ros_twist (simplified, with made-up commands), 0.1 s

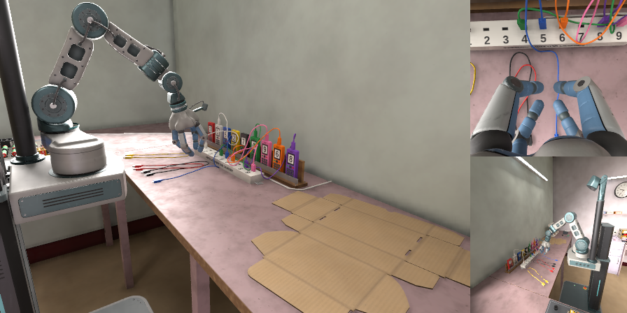R 459 97 96, 29 -1 -96, -71 -67 -21, 32, tips 0 -25 157, 25 0 158, 0 26 158, -26 0 157. Base. Camera -42 -921 416, 54 79 -30, 83 -56 1

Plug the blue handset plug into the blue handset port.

twist: {linear: {x: -0.147, y: -0.008, z: 0.014}, angular: {x: 0.12, y: 0.68, z: 0.00}}
gripper: {position: 0.032}
thumb: {thumb_x: 0.000, thumb_y: 0.000, thumb_z: 0.000}
index: {index_x: 0.000, index_y: 0.000, index_z: 0.000}
middle: {middle_x: 0.000, middle_y: 0.000, middle_z: 0.000}
ring: {ring_x: 0.000, ring_y: 0.000, ring_z: 0.000}
cmd_vel: {linear: {x: 0.000, y: 0.000}, angular: {z: 0.00}}
